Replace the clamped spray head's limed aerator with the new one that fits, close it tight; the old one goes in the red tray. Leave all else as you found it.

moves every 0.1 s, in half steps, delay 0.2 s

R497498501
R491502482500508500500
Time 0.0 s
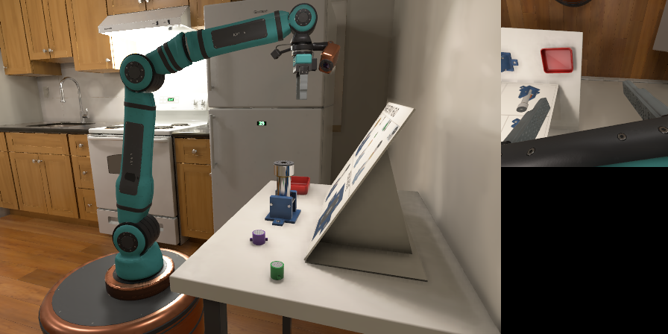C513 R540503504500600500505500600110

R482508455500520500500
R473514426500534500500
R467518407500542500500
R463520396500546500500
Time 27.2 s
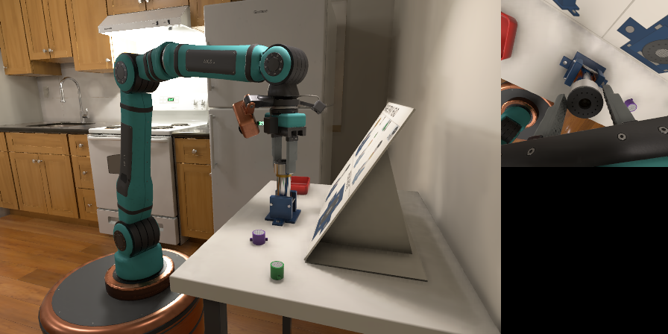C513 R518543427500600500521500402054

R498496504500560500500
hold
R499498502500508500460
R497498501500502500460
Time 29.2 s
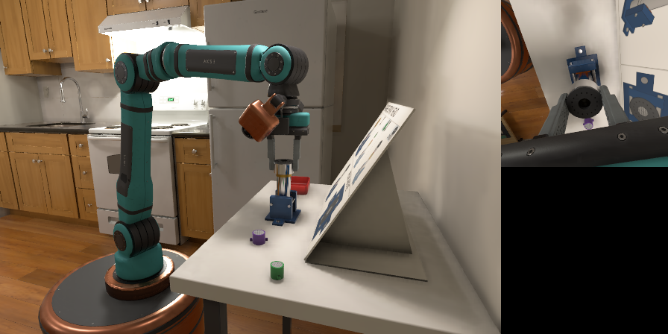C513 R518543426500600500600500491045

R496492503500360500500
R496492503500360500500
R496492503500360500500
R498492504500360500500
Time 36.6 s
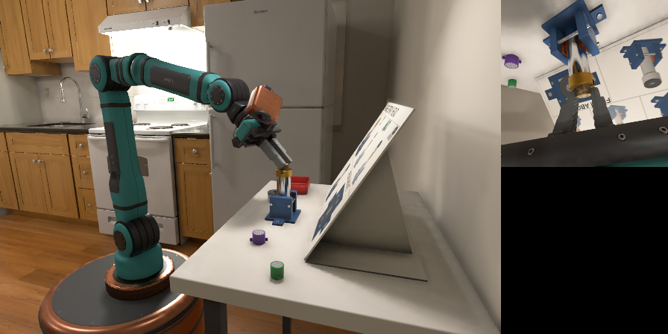C513 R520540425558569457560500580020

R499458506
R504452522500496500500
R510448546500490500500
R520456580498484499500
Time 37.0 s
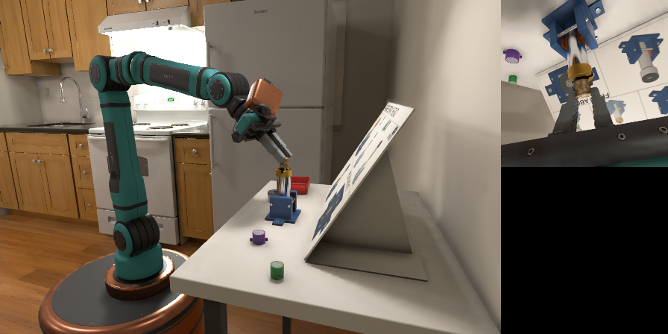C513 R520535426558569457560500580020

R526474607500482500500
R532492626501480498500
R533506633501480498500
R535518634501480498500
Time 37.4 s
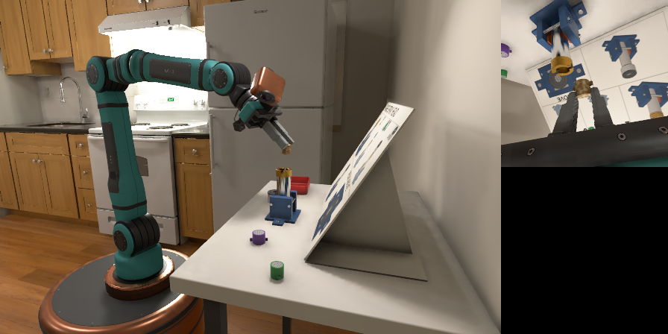C513 R523529438561569461553501584020

R535528634500482500500
R532542631500482500500
R531556625502480501500
R526576612503478499500
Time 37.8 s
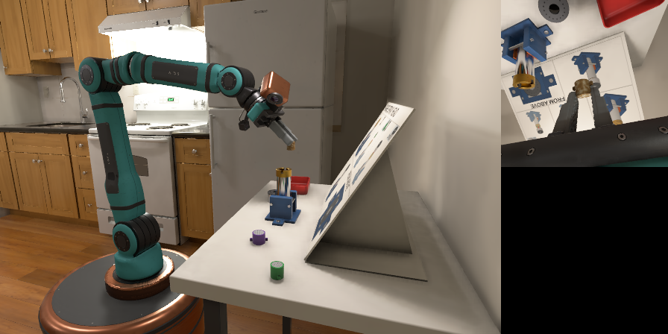C513 R529532458565569467545501589020

R524590595503478499500
R517600572503480499500
R510598547500484500500
R504572527500488500500
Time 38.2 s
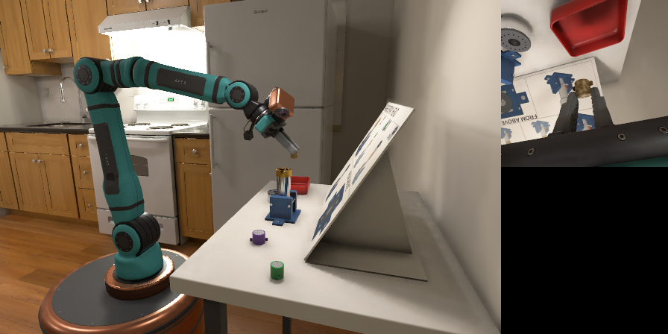C513 R533544475568569475535500594020

hold
hold
hold
hold
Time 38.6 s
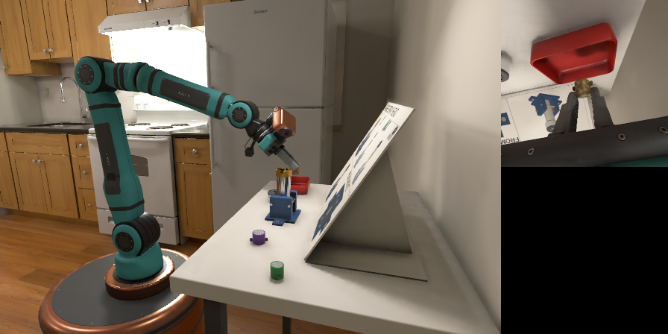C513 R534555480569569479529500596020

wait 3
R498498499
hold
hold
R498498499
hold
hold
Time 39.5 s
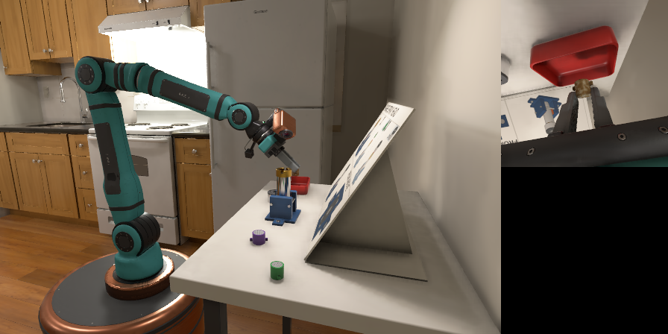C513 R534555480569569479529500596020

R498510499
R497524501
R497542501
R497550501
R499546502
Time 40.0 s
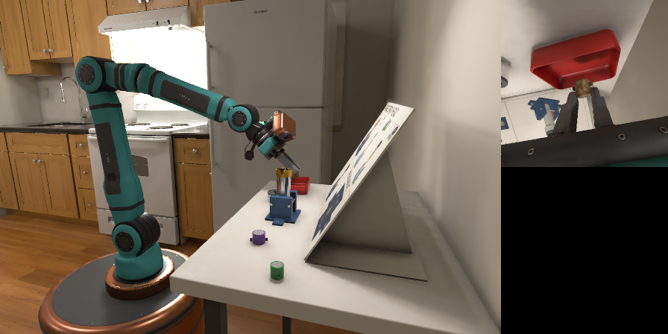C513 R534559480569569479529500596020

R497536501
R497522501
R498510499500500500516
hold
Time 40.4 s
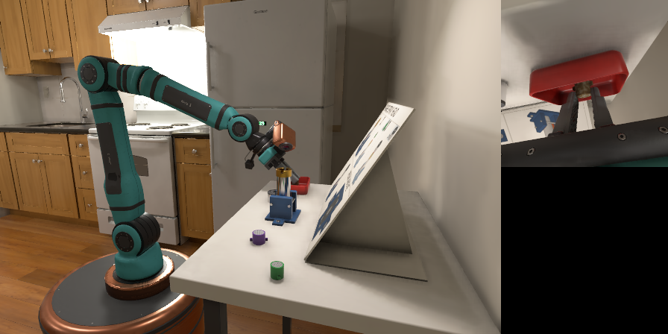C513 R534565480569569479529500596020

hold
hold
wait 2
R499476502
R498450499
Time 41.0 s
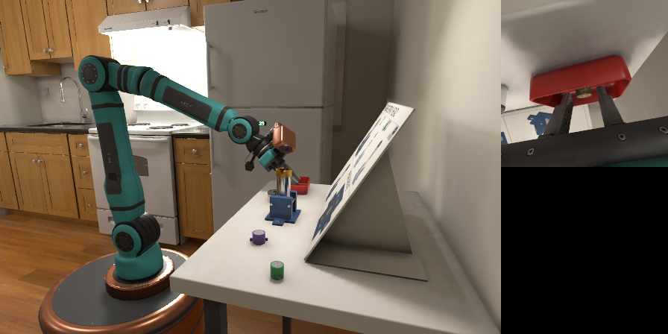C513 R534566480569569479529500596036

R494416486500504500500
R488392467501506498503
R477388439500508500500
R468394412500508500500
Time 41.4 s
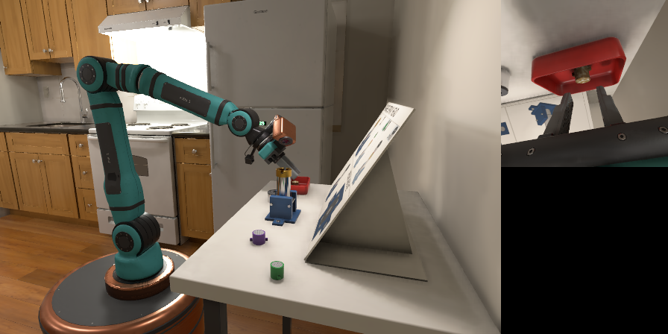C513 R534558478569569479530500596036

R462414389500510500500
R460430376500510500500
R455448367498510499500
R453458362498508499503
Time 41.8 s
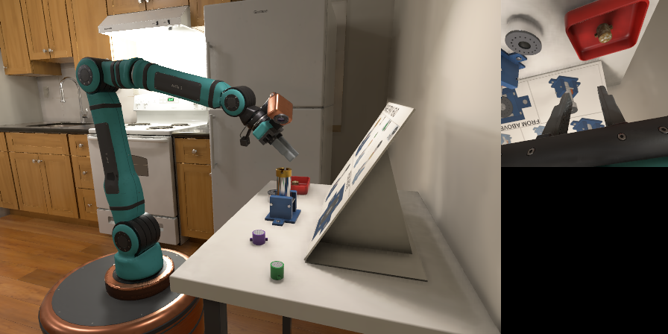C513 R529541462568569475535499594039

R452468359498508499500
R453476358500508500500
R453482358498508499500
R452486357498508499500
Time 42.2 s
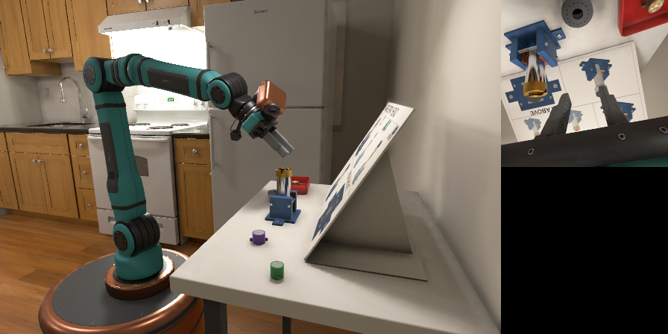C513 R522536441567569473538499592042

R452490357498508499500
R450494356497508501503
R453498355499508502500
R454504356499510502504
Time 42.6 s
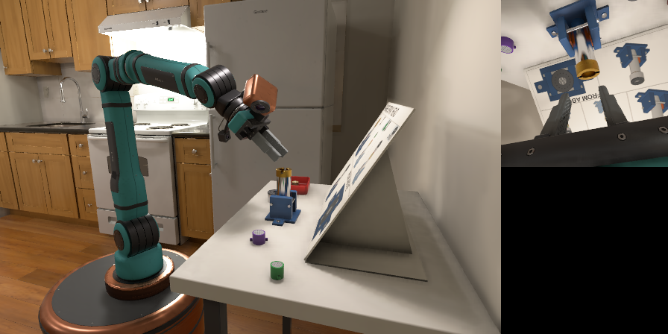C513 R516534421567569471541499591042

R454510356500510500500
R455518358498510499500
R457528359498510499500
R460540363498510499500
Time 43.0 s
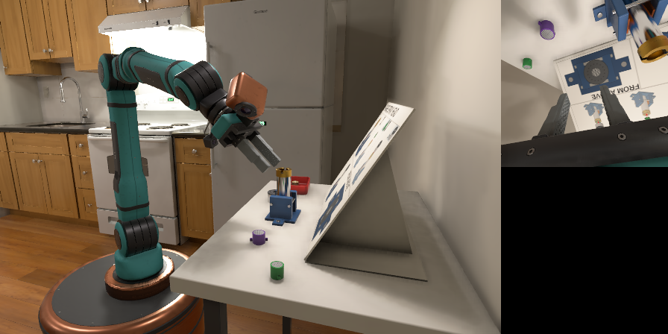C513 R508536395565569467546499589046

R464558372498510499500
R471576384498510499503
R481592410498510499500
R490598436499508502500
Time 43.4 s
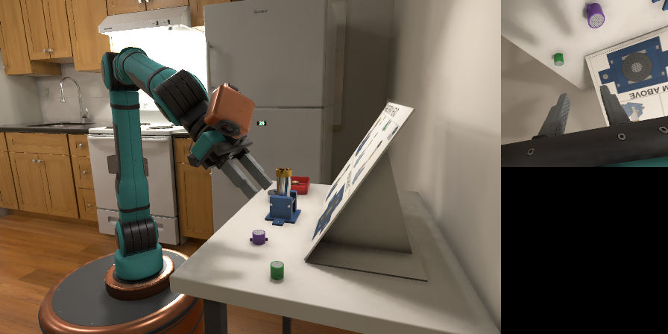C513 R503544374563568464550499587049

R496574464499506502500
hold
hold
hold
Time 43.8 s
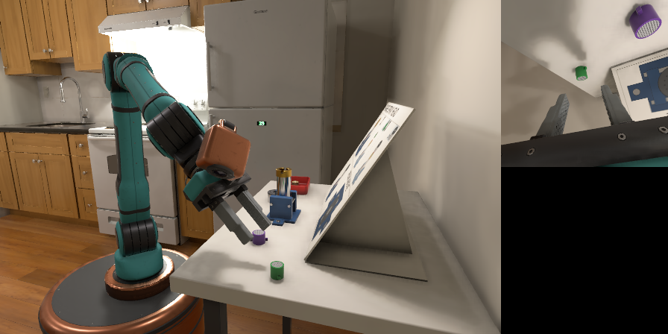C513 R502557366562569462553500585049

hold
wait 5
R498496504
hold
hold
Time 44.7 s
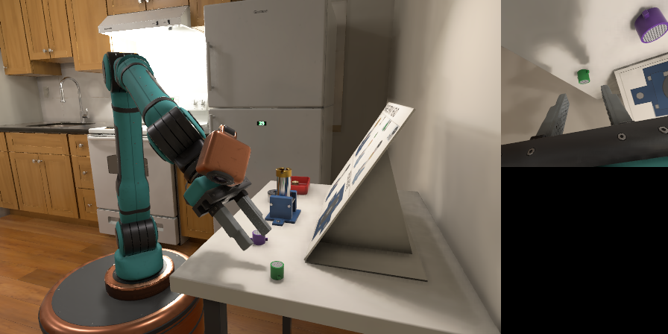C513 R502558366561569461553500585049

R512510495500500500497
R523524485500500500492
R536538478
R539540477
R535536480
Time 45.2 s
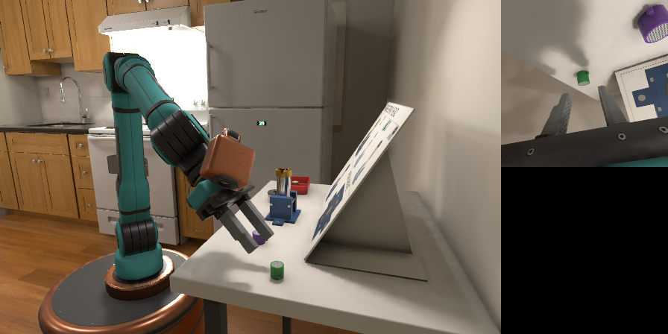C513 R504560364561569461553500585041

R529530483
R518518491
R509510496
hold
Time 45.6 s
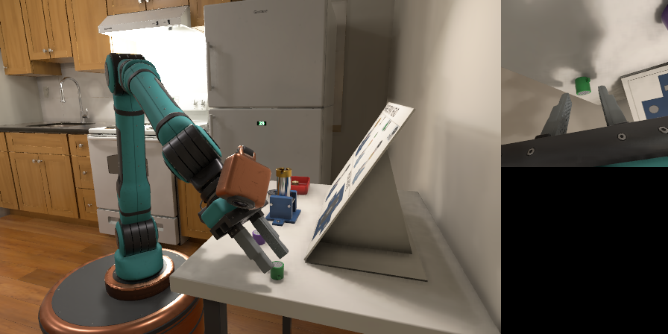C513 R510566361561569462553500585041

R499498502498500499460
hold
hold
hold
